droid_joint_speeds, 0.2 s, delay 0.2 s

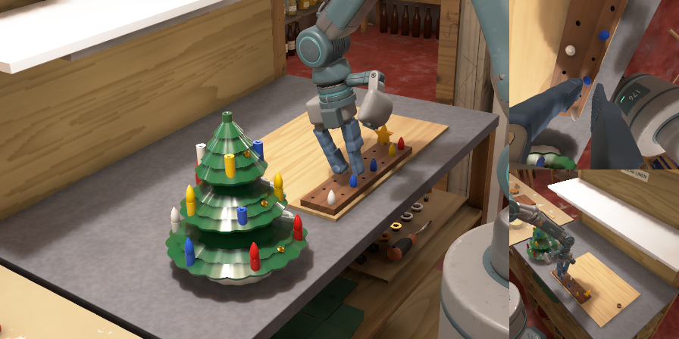R joints -4 21 119 -6 54 -102, 425 10 67, -24 -10 -97, -91 -32 26, 20. Torso joints 163. Camera -447 891 690, 72 -53 -45, -61 -79 -6

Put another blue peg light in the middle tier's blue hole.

[-0.01, 0.11, 0.04, -0.01, -0.15, 0.02, 0.77, 0.000]
